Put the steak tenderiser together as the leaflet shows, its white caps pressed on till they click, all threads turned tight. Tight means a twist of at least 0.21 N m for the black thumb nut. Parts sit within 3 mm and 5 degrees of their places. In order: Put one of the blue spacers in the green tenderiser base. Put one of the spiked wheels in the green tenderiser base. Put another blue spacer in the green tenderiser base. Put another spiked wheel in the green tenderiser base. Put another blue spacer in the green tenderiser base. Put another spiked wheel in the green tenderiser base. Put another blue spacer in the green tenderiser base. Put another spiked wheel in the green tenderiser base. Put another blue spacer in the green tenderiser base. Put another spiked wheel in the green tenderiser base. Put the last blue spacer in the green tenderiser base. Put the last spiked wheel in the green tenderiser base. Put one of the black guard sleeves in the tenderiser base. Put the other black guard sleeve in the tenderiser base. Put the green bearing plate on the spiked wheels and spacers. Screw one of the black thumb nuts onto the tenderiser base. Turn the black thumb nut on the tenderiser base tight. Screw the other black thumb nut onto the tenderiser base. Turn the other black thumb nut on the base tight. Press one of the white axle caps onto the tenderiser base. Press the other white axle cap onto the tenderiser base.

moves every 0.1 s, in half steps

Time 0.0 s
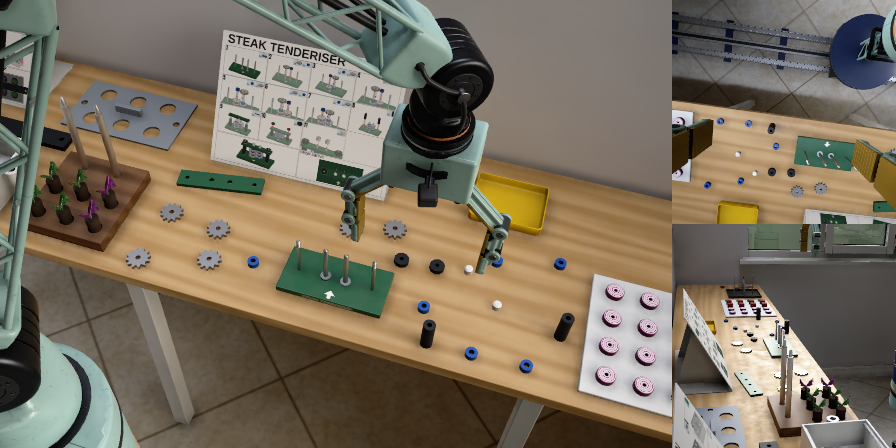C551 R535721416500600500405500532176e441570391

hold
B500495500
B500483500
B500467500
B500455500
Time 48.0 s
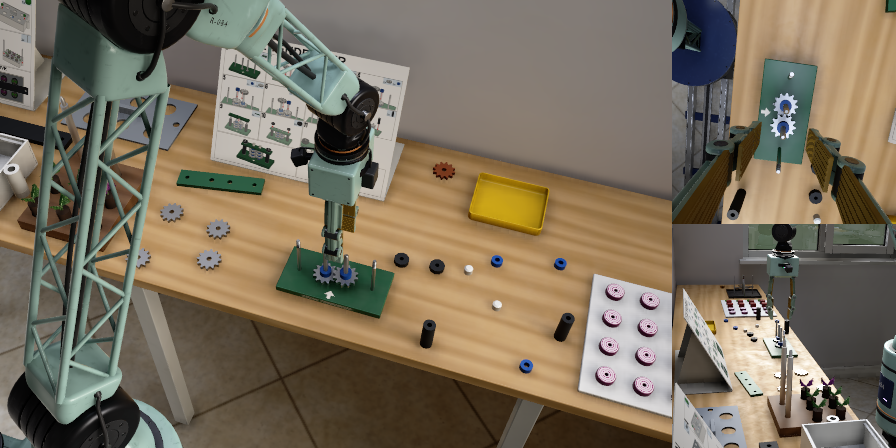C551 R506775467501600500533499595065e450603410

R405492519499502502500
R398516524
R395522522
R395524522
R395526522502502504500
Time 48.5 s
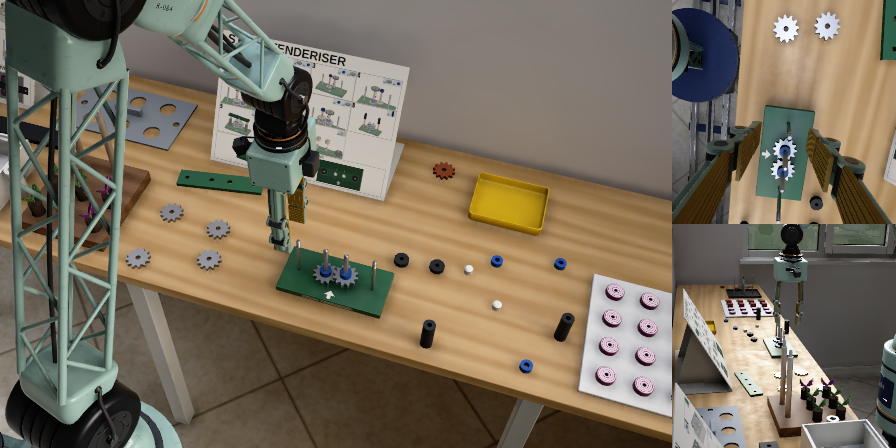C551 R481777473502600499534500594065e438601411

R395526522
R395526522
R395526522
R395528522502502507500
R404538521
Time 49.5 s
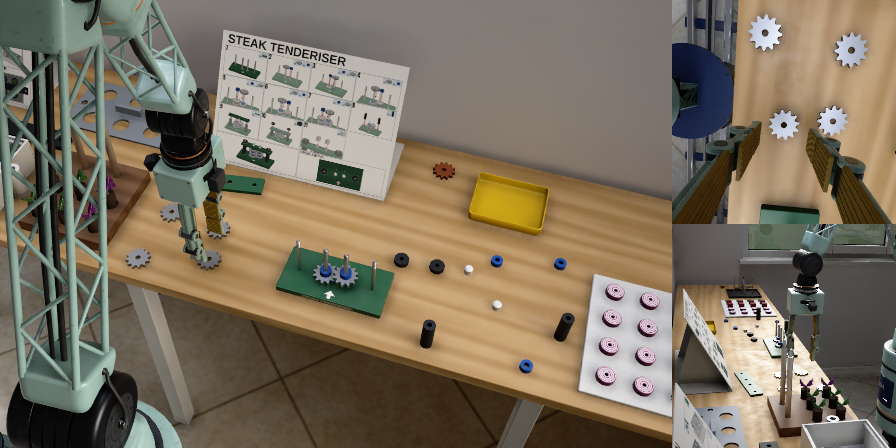C551 R441797482502600499535500594065e426607433

R498526499
R500510500
hold
hold
hold
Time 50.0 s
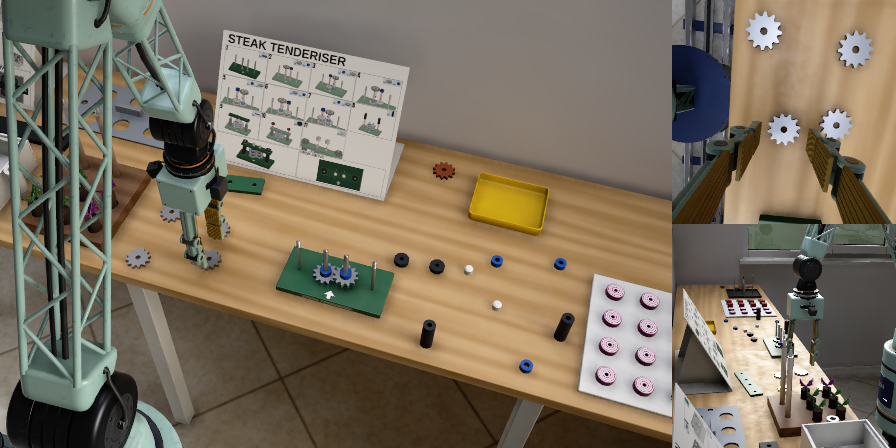C551 R440802482500600500535500594065e428609437

hold
R498522499
R498540499
R499546502
R500532500
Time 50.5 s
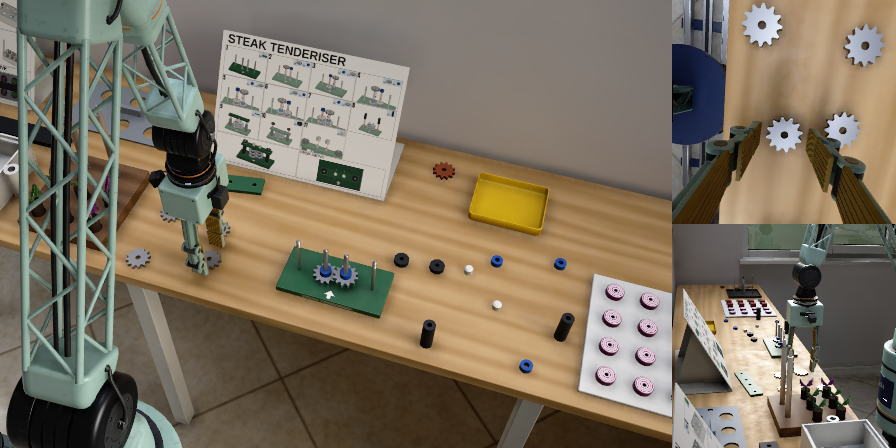C551 R440809482500600500535500594065e430613443

R500518500
hold
hold
hold
R500500500500502500473
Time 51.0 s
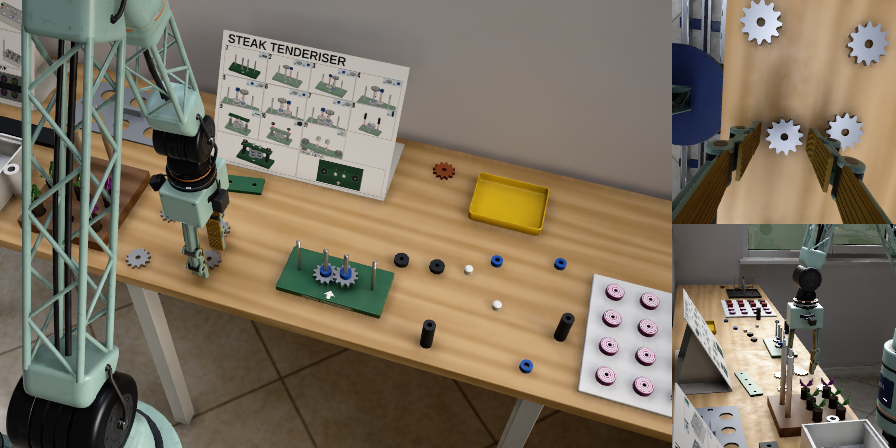C551 R440810482500600500535500594065e430614446

hold
hold
hold
hold
hold
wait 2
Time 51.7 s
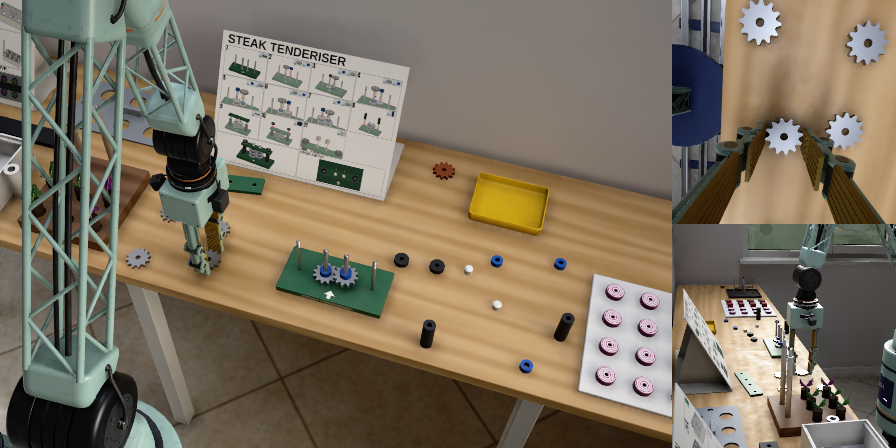C551 R440810482500600500536500593050e431614446

R500474500
R503446500
R510418498
R524412497500502500500
R546414489497506500500
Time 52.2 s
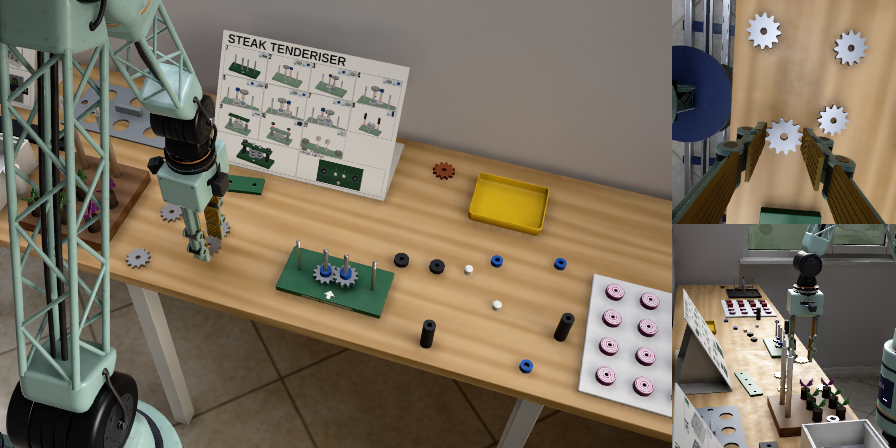C551 R442796482500600501536499593050e428606430

R570426486498508499500
R588448483498510499500
R598462480498510499500
R603470480497512497500
R605470478497512495500
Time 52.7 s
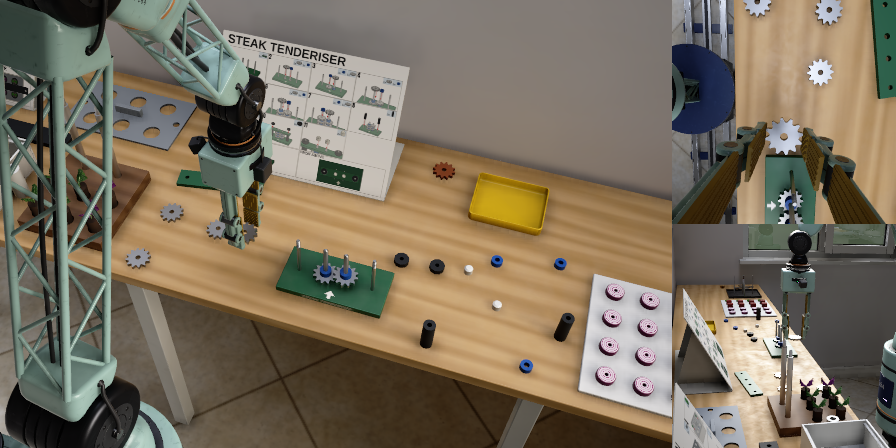C551 R464782477497600501544500590050e434601415

R603472477497512495500
R602472479497510495500
R602474479497510495500
R599476479497510495500
R591492482497510495500
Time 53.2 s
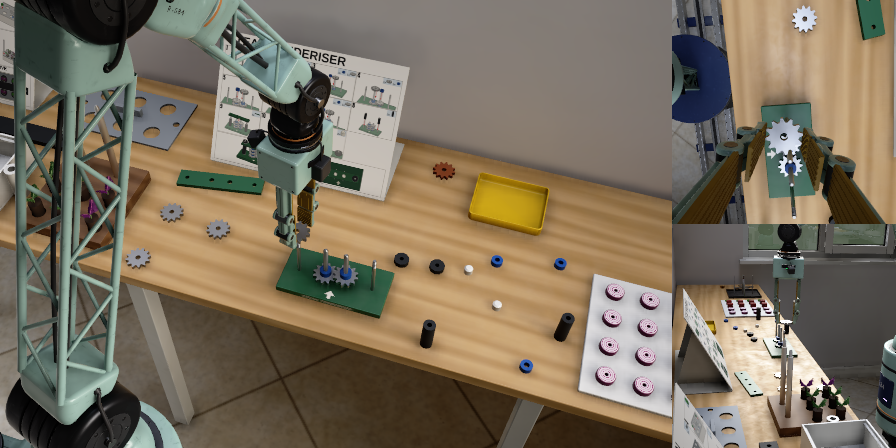C551 R487775472498600501551500586050e443601410

R577510484497508495500
R550528490497506495500
R525534495
R508524499
R501510498
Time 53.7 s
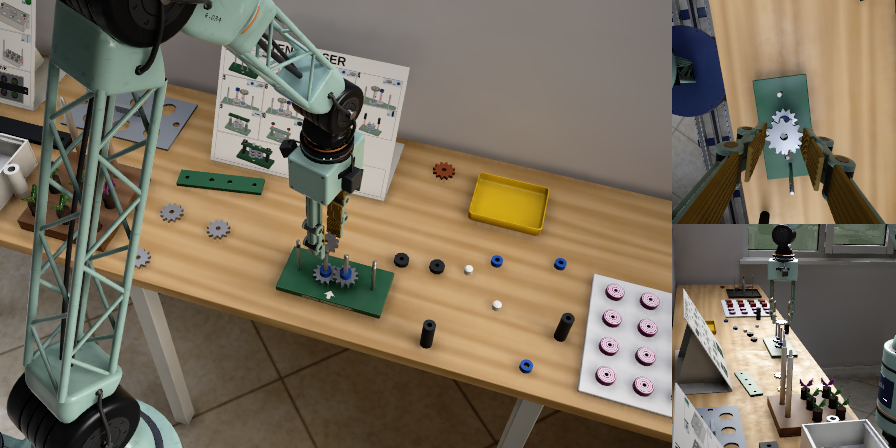C551 R501780469500600499556501583050e451605413

R498500499501500498500
hold
hold
R500510500
R500520500
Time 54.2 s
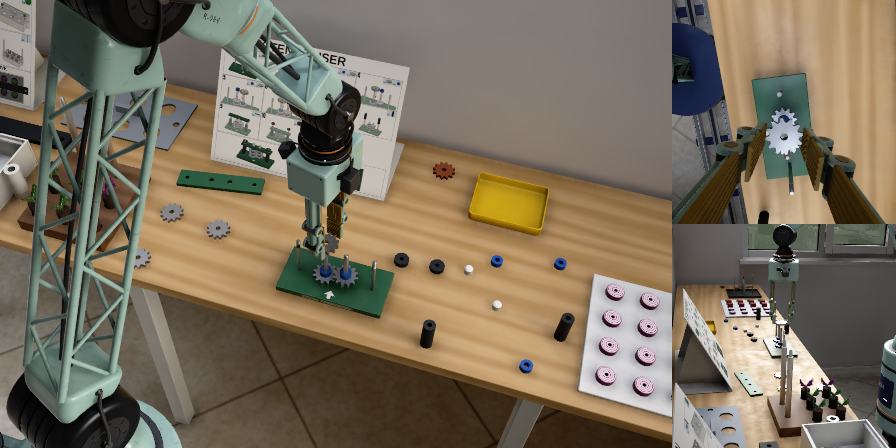C551 R501781469500600500556500583050e451605414

R500528500
R500528500
R500536500
R500546500
R500554500
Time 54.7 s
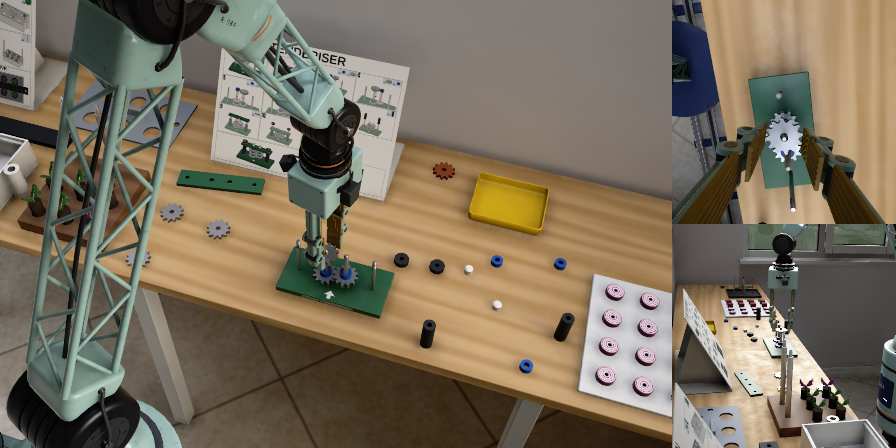C551 R501790469500600500556500583050e456608419

R500556500
R500546500
R500532500
R500514500
R500504500
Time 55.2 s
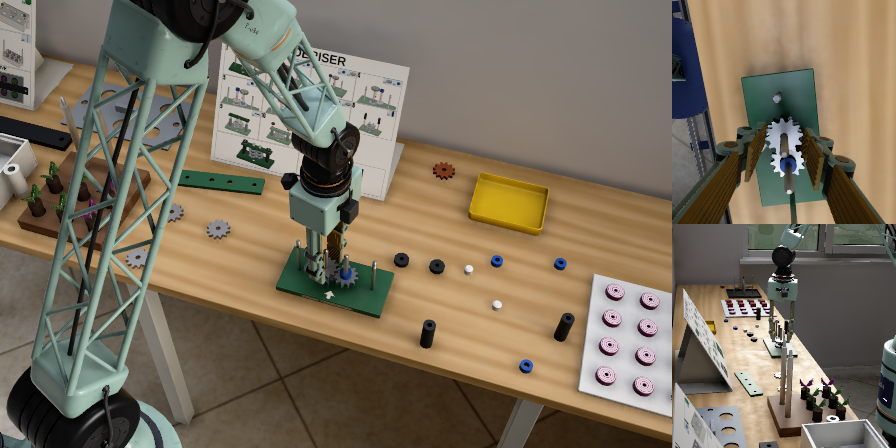C551 R501800469500600500556500583050e462613426

hold
hold
R500500500500500500513
hold
hold
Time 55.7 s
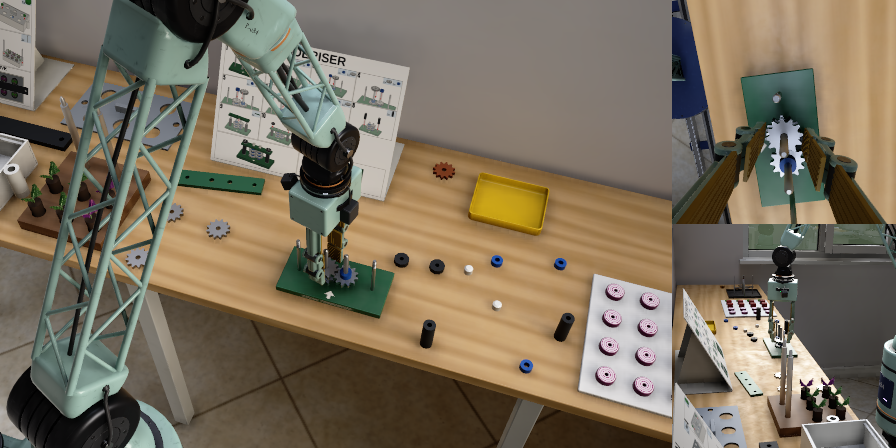C551 R501800469500600500556500583059e462613426

hold
hold
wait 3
R500464500
R500426500
R498396499
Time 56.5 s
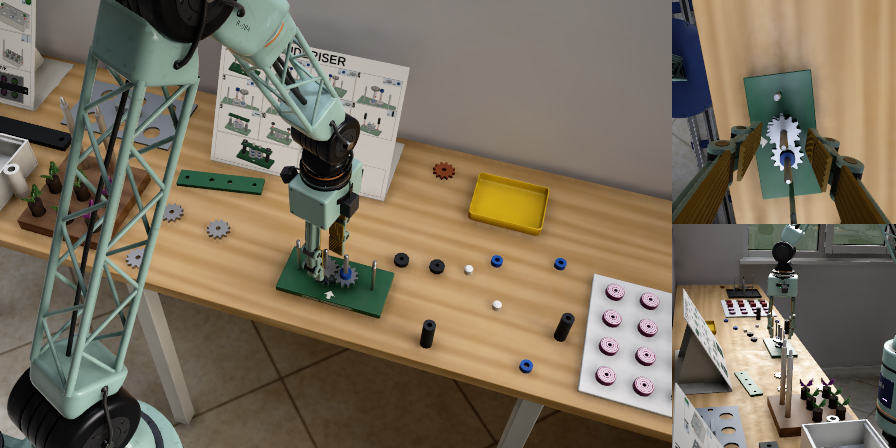C551 R501793469501600500556500583063e458609421

R502392501
R512390502
R530398505499498502500
R565438510499494502500
R593478513499492502500
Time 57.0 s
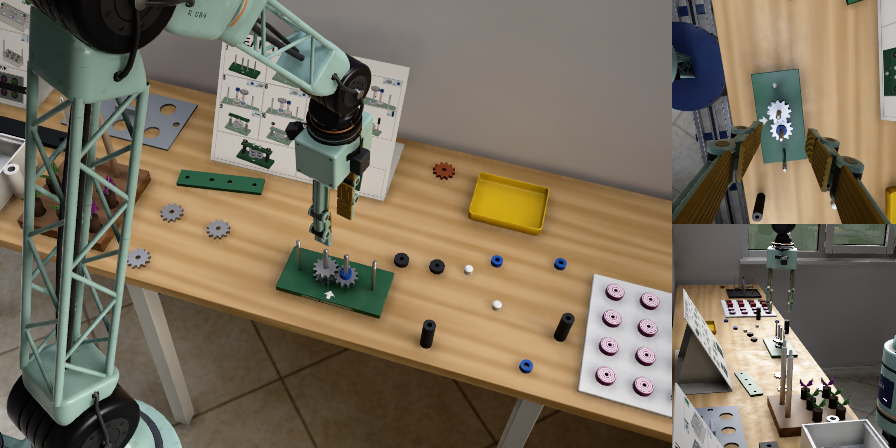C551 R505769470501600501555499584063e447602407

R611516515497492503500
R612530513497492500500
R611538515500490497500
R611540515501490496500
R613540515501492496500
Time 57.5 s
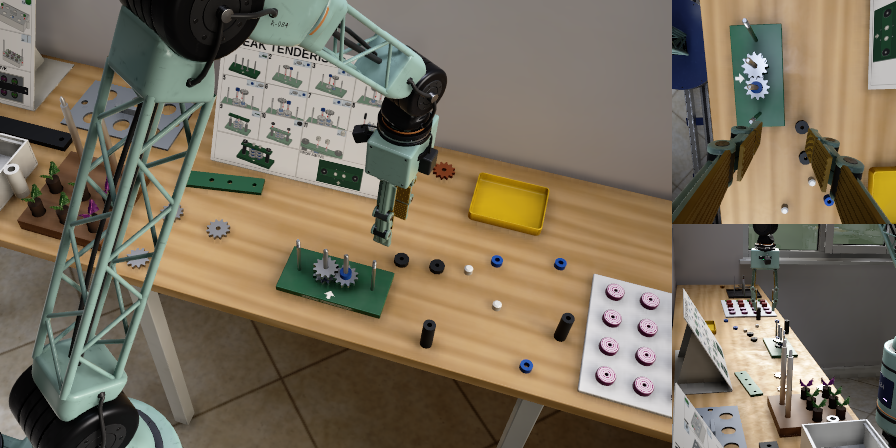C551 R535774473498600500547501588063e468612417

R613540515501492496500
R612540516501490496500
R611540515500490494500
R611540515500490494500
R611540515502492494500
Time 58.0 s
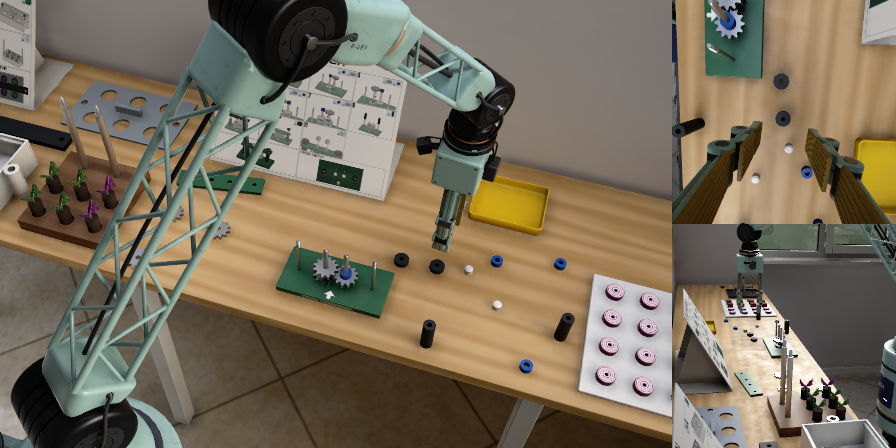C551 R561783476498600499540502591063e490625424

R611542515502492494500
R606544514502492494500
R592552512501492496500
R573556509502494494500
R545556506
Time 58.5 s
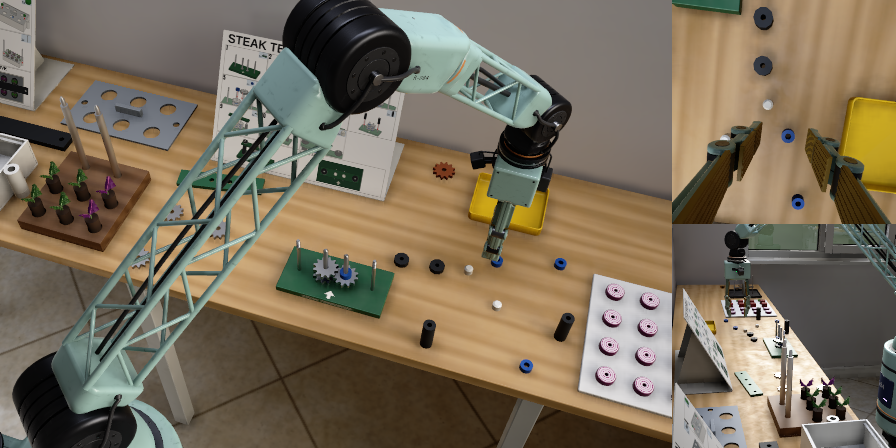C551 R586794480497600499534501594063e508642430

R523548501502498494500
R508530499
hold
hold
hold
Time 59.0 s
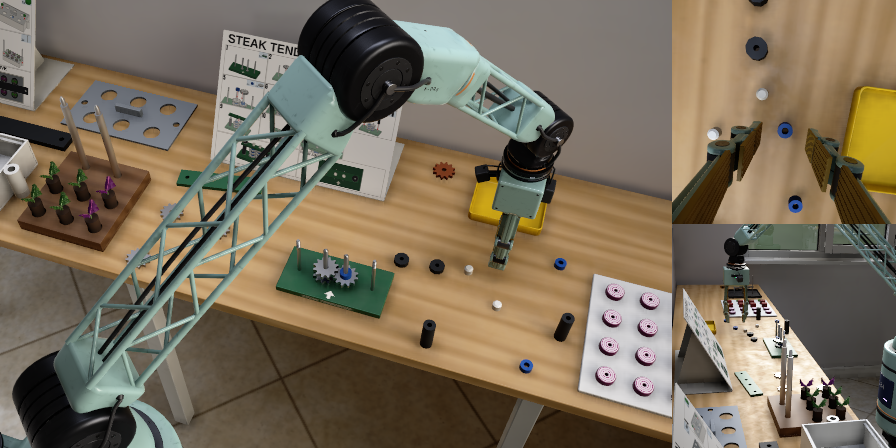C551 R591802480500600500533500595063e511645431

hold
hold
R500520503500500500481
R500540503
R502546501
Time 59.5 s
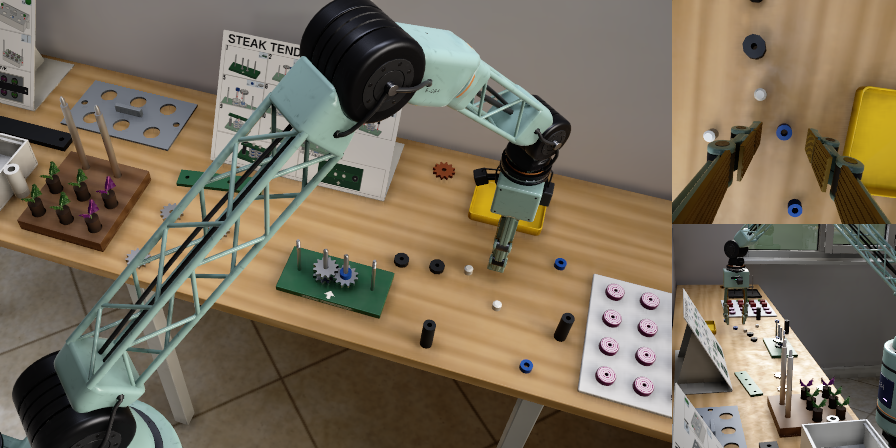C551 R591806480500600500533500595062e513647432

R500534500
R500518500
hold
hold
hold
